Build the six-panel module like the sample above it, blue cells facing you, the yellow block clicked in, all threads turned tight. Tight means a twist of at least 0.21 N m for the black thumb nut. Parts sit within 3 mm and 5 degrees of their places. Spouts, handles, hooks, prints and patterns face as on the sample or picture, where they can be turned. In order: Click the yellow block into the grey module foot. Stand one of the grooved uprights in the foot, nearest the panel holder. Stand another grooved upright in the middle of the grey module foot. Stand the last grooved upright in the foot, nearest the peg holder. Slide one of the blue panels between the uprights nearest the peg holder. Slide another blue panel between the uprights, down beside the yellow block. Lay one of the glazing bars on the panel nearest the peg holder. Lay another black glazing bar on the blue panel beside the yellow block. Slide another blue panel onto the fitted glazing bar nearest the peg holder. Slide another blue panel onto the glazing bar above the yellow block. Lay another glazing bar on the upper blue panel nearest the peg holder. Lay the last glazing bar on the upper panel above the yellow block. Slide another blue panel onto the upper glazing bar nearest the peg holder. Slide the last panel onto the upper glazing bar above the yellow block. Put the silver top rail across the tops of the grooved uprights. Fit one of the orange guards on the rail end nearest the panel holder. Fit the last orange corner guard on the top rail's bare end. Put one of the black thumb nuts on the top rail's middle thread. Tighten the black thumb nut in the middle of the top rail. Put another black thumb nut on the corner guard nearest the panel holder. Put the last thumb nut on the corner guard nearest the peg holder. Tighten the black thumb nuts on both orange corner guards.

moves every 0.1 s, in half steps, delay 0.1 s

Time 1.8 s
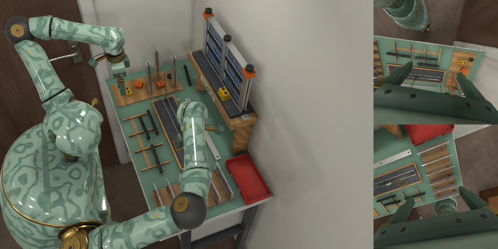C552 R504756416500600499527499404110e501705344 L437750498499600501473499596110e366682489

hold
R497492499e493486499 L497492499e498490496
R497476499e484462498 L497478499e499472492
R496460500e476444500 L497462497e499456492
R497458499e476444500 L497458497e498450496
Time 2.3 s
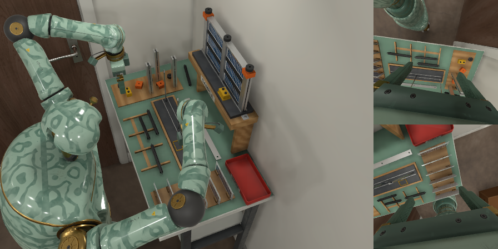C552 R504751416500600499527499404110e498699344 L437745498500600501473499596110e366677487

R500468500e482456499 L500468500e503458501
R503486501e489476500 L503484503e504476505
hold
L502500499
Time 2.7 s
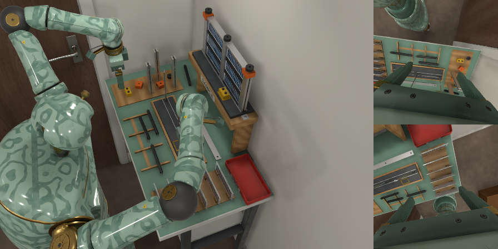C552 R504747417500600499527499404110e495692345 L437741498499600501473499596110e367671488

R499498498
hold
hold
B502500501
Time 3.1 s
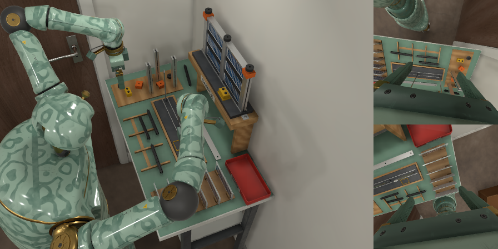C552 R504747416500600499527499404110e496693345 L437741498499600501473499596110e367671488

B508499503
B514499506
B519499508
B522499509
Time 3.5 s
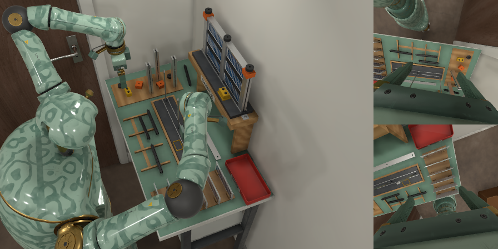C552 R509747419500600499528499404110e501693347 L440741499499600501472499596110e370671489

B523499509
B522499509
B519498508
B515499506
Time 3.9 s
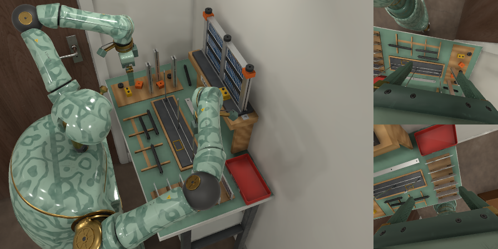C552 R517747424500600499531499405110e511693352 L446741503499600501469499595110e376671490

B509499504
hold
hold
hold
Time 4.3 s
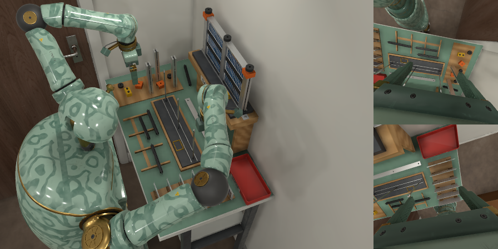C552 R518747425500600499532499405110e513693353 L447741503499600501468499595110e378671490

hold
hold
hold
L500500500
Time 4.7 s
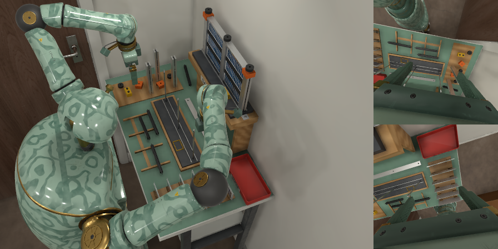C552 R518747425500600499532499405110e513693353 L448741503499600501468499595110e378671490

L502502505503502497500
L508504512504502494500
L510506517507504490500e493506503
L514506522508504488500e493506503
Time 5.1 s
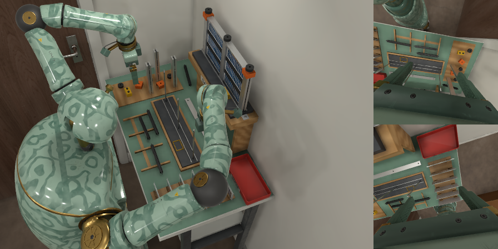C552 R518747425500600499532499405110e513693353 L449742506503600503470498595110e377672491

L519508527510506484500e490510507
L523508531513508481500e489514509
L527510536515512480500e485518511
L532508536518514477500e486520513
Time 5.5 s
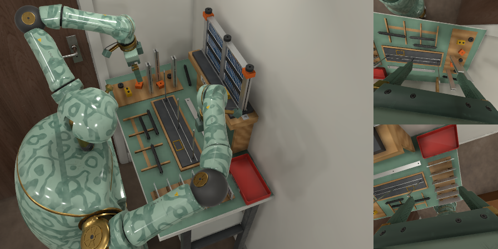C552 R518747425500600499532499405110e513693353 L454744512516598511476493597110e375675493

L537506538519516474500e484522514
L541502538522520470500e483524516
L546500539524522470500e484528518
L550494532526526466500e484530518
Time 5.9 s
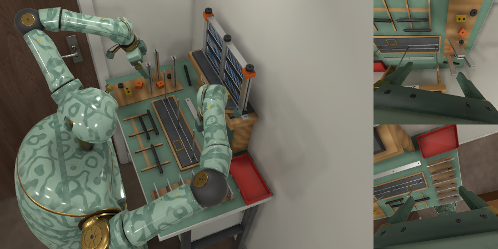C552 R518747425500600499532499405110e513692353 L462745520537590522487482597110e372680497

L556488527528530465500e484532518
L561482519531534462500e485534520
L563474509530538460500e486538522
L566464495530540456500e486542522
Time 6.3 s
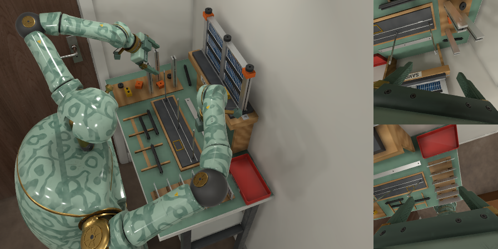C552 R518747425500600499532499405110e513692353 L475742525565571526504463593110e369687501

L564454482531542453500e486546524
L562444468530544449500e490550526
L557434452528546446500e493554527
L549428438524548445500e496558530
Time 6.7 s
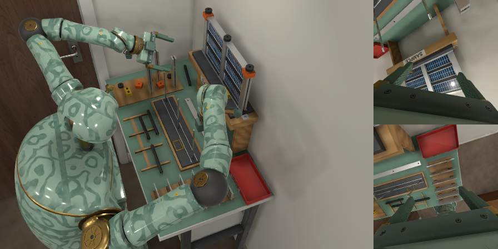C552 R518747425500600499532499405110e513692353 L488732519591539512514441580110e367697507

L540422423521550444500e502566534
L526422412519552445500e508564533
L510428399519556450500e514560531
L495436391519560454500e523560531
